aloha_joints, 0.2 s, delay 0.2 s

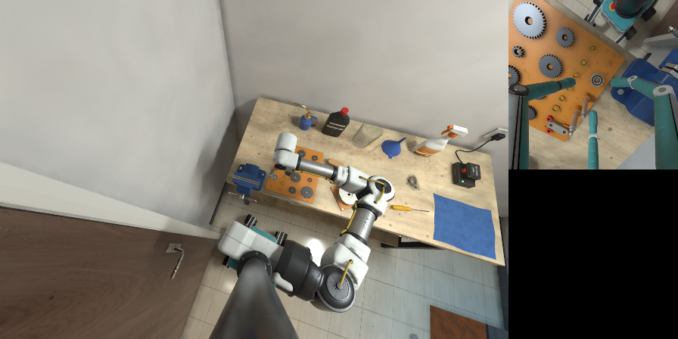R joints 76 17 -89 119 77 -95 0, 411 82 122, 0 -1 -100, -22 98 -1, 66, tips 0 -40 200, 34 20 200, -34 20 200. Torso joints 497. Base. Camera 26 22 1096, 32 17 -93, 46 -89 0
[1.326, 0.290, -1.548, 2.085, 1.343, -1.657, -0.009, 0.38, 0.000, -0.040, 0.200, 0.034, 0.020, 0.200, -0.034, 0.020, 0.200, 0.497, 0.000, 0.000, 0.000]

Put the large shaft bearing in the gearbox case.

[1.217, 0.269, -1.656, 2.011, 1.181, -1.559, -0.046, 0.38, 0.000, -0.040, 0.200, 0.034, 0.020, 0.200, -0.035, 0.020, 0.200, 0.497, 0.000, 0.000, 0.000]
